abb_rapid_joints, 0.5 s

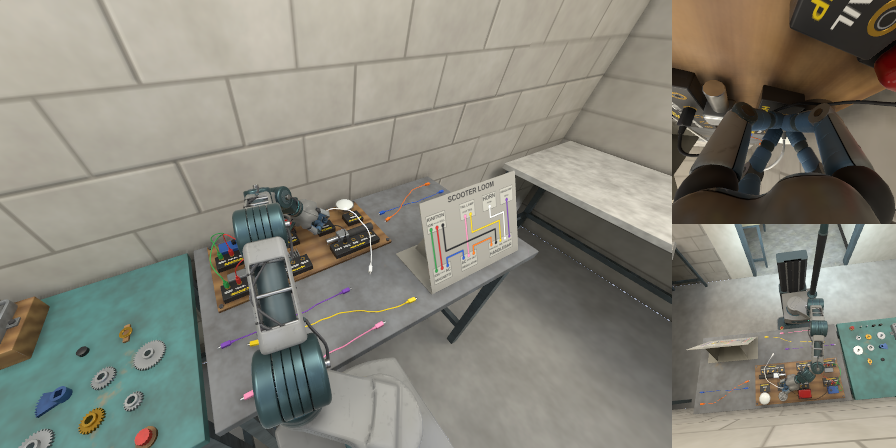R joints -50 59 53 68 41 31 -15, 683 -156 906, 19 -61 -77, 86 -27 43, 9, tips 0 -10 153, 6 0 151, 0 17 156, -16 0 156. Torso joints 577. Base. Head -28 42. Camera 12 125 1555, 65 -34 -67, -46 -89 0
MoveAbsJ [-49.9,59.0,53.4,67.8,41.2,30.8,-15.2], vmax, fine, tool0;
g_MoveTo 8.9;
Set_thumb [0.0,-10.5,152.7];
Set_index [6.2,0.0,150.7];
Set_middle [0.0,17.4,156.3];
Set_ring [-16.1,0.0,156.4];
Set_torso [576.7];
Set_base [0.0,0.0,0.0];
Set_head [-27.7,42.4];

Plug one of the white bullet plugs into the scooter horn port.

MoveAbsJ [-49.3,58.6,54.6,67.6,40.5,30.7,-14.7], vmax, fine, tool0;
g_MoveTo 0.0;
Set_thumb [0.0,4.1,143.6];
Set_index [-14.3,0.0,134.9];
Set_middle [0.0,-16.8,132.6];
Set_ring [18.5,0.0,131.9];
Set_torso [575.8];
Set_base [0.1,0.0,0.0];
